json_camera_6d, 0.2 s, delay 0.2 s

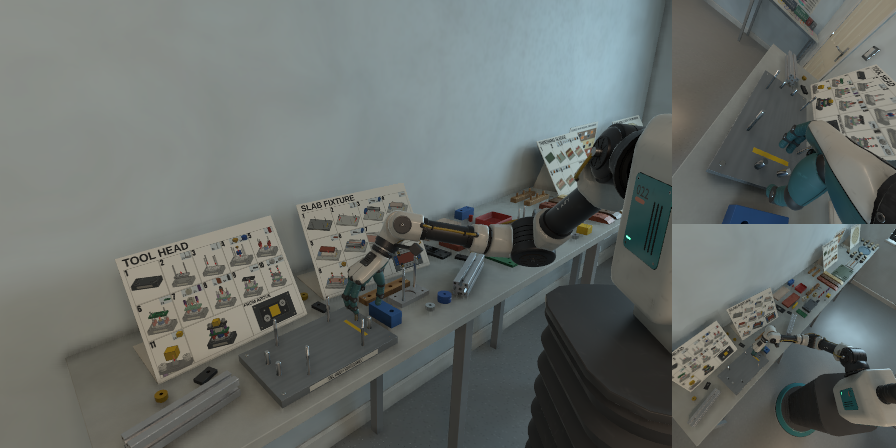R 78 208 1113, 2 94 35, -89 18 -43, 56, tips 15 11 124, 24 82 125, 7 82 125, -10 40 66, -21 39 59. Base. Camera 664, -4 -94 -35
{"arm": {"position": [0.078, 0.208, 1.113], "rotation": [0.463, 0.299, -0.834, -0.886, 0.176, -0.429], "gripper": 0.056, "thumb": [0.015, 0.011, 0.124], "index": [0.024, 0.082, 0.125], "middle": [0.007, 0.082, 0.125], "ring": [-0.010, 0.040, 0.066], "little": [-0.021, 0.039, 0.059]}, "base": [0.000, 0.000, 0.000]}

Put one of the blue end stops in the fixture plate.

{"arm": {"position": [0.132, 0.198, 1.162], "rotation": [0.600, 0.258, -0.758, -0.799, 0.237, -0.552], "gripper": 0.056, "thumb": [0.015, 0.011, 0.124], "index": [0.024, 0.083, 0.125], "middle": [0.007, 0.082, 0.125], "ring": [-0.010, 0.040, 0.066], "little": [-0.021, 0.040, 0.059]}, "base": [0.000, 0.000, 0.000]}
